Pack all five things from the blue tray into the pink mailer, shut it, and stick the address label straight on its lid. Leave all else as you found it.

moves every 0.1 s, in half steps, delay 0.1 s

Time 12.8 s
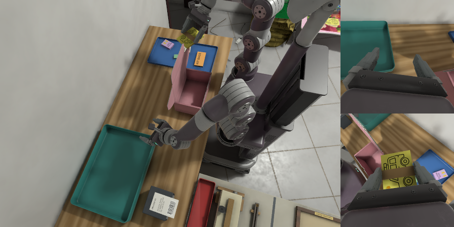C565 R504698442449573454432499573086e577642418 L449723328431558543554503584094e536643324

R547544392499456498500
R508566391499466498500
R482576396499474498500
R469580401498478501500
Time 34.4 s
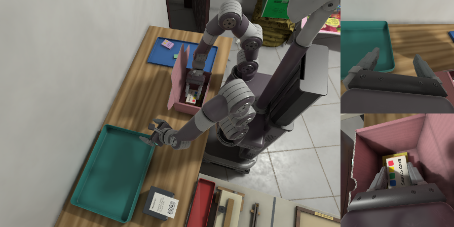C565 R502755386478568430405500530067e544653424 L449723328431558543554503584094e536643324

hold
R501494502
R501468504
R504438511
R513412531
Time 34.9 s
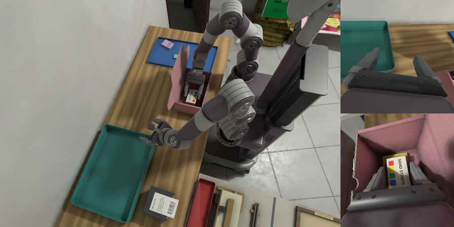C565 R502752386478568430405500530067e546652424 L449723328431558543554503584094e536643324

R525404553500500500526
R543422574
R559448589500500500500
R559476600500506500500
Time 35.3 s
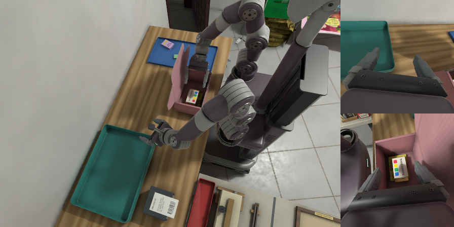C565 R508734397477568430405499530093e565644424 L449723328431558543554502584094e536643324

R551498609497514499500
R530520615496524499500
R505534617494530502500
R479538615496528501500
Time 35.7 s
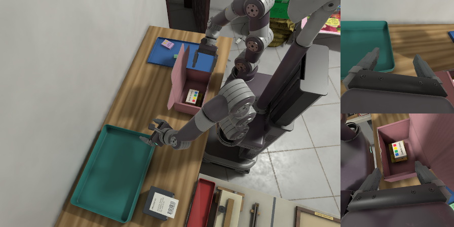C565 R518733420469566432409499540093e569644427 L449723328431558543554502584094e536643324

R460534614498524501500
R442526612498518501500
R432520609500512500500
R424516603500508500500
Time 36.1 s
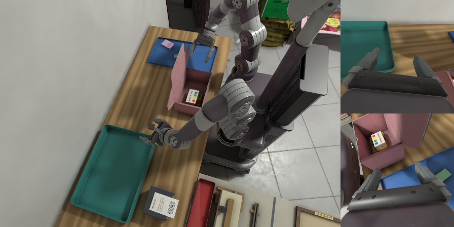C565 R511740444457563436417500556093e560650445 L449723328431558543554503584094e536643324

R421512600501506502500
R419512601501506502500
R420510598
R420510598501506502500
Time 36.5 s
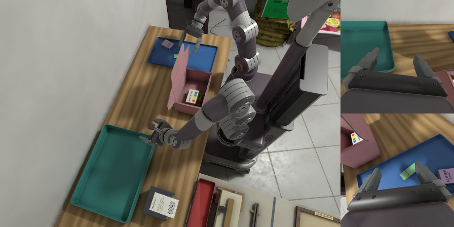C565 R495742466455563437419501559093e549660461 L449723328431558543554503584094e536643324

R418510599
R420510596501506502500
R424510592
R439508573
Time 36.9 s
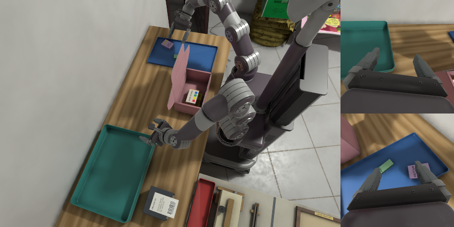C565 R478744487454563438420501560093e539676474 L449723328431558543554503584094e536643324

R456504550501504504500
R477502525
R492500507
R498498501
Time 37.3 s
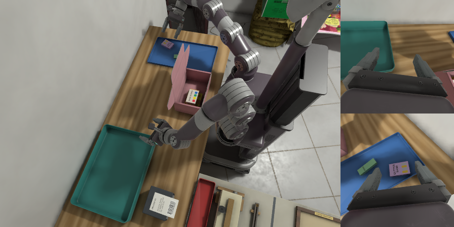C565 R469746499452563439421501562093e534691481 L449723328431558542554503584094e536643324

hold
hold
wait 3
R501496497
hold
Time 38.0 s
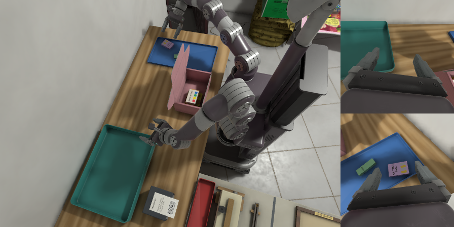C565 R468746499452563439422500562093e534691481 L449723328431558542554503584094e536643324

R501498497
hold
hold
R491518482
R482540468500500500492
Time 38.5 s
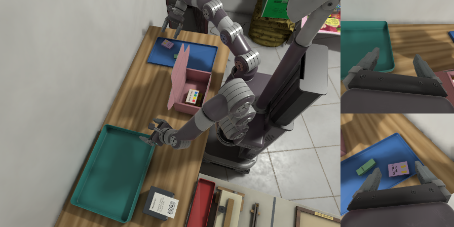C565 R468746499451563439422500562093e534691481 L449723328431558542554503584094e536643324

R482546468
R488542479500498500500
R493538486
R497534492
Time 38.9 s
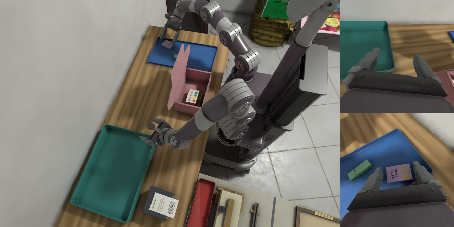C565 R464756493452563438421500561085e531693479 L449723328431558542554503584094e536643324

R501518496
R501506497
hold
R502498499500500500487
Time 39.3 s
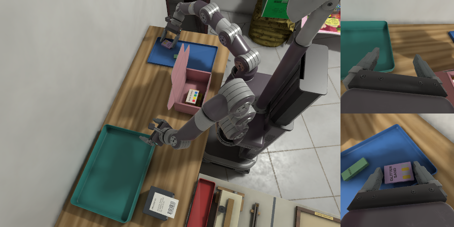C565 R464760493452563438421500561085e530695479 L449723328431558542554503584094e536643324

hold
hold
hold
R501498497500500500497
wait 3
R508468499
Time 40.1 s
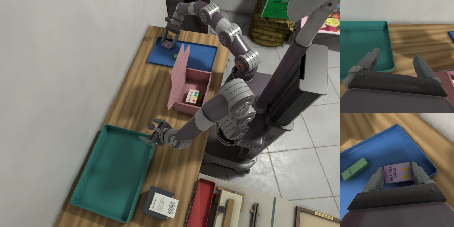C565 R464760493452563438421500561074e530695479 L449723328431558542554503584094e536643324

R519440493
R549432470
R579442447
R595452432
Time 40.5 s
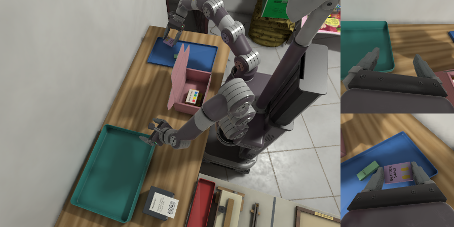C565 R471749489452563439421500562074e534685476 L449723328431558542554503584094e536643324

R599462427
R600466424
R599466425
R598466423
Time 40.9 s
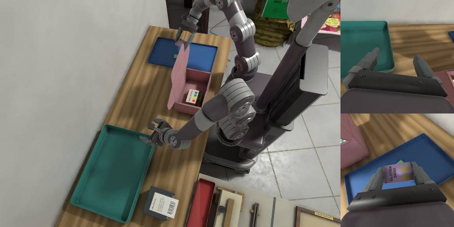C565 R491742473451563439422499562074e547665465 L449723328431558542554503584094e536643324

R597466419
R589468409499494498500
R577470399499490498500
R556476387499486498500
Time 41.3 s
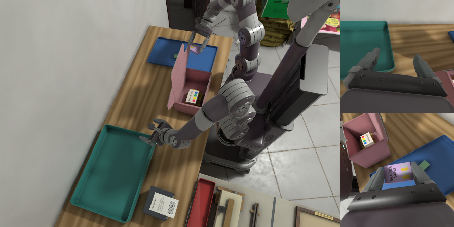C565 R510735455452563439421499561074e560652450 L449723328431558542554503584094e536643324

R531480379499484498500
R507486377497480499500
R491490374498478501500
R478496376498478501500
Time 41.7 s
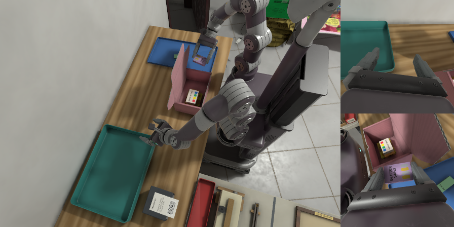C565 R515732429460563434414500551074e567646433 L449723328431558542554503584094e536643324

R470496379498478501500
R466496380498478501500
R469496388498478501500
R475498411498484501500
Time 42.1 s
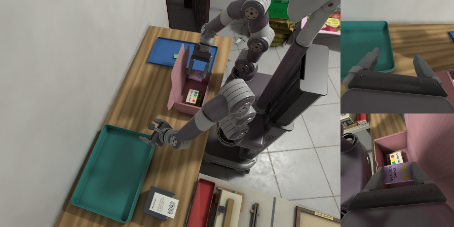C565 R508732403472563428407500537074e567645425 L449723328431558542554503584094e536643324

R482498438498490501500
R491496467498494501500
R496496489
hold
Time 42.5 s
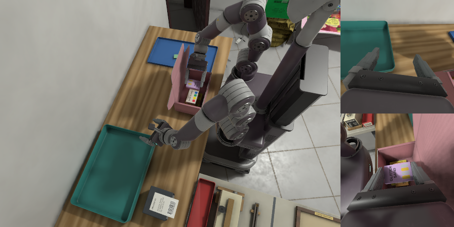C565 R505731392477563426405500530074e564646423 L449723328431558542554503584094e536643324

hold
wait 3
R501500502
hold
hold
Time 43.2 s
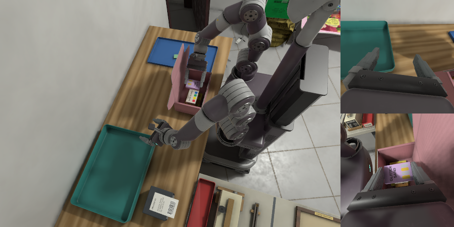C565 R504732392477563426405500530074e564646423 L449723328431558543554503584094e536643324

hold
R498528488e472504504
R493558475e444514505
R493568473e436522504
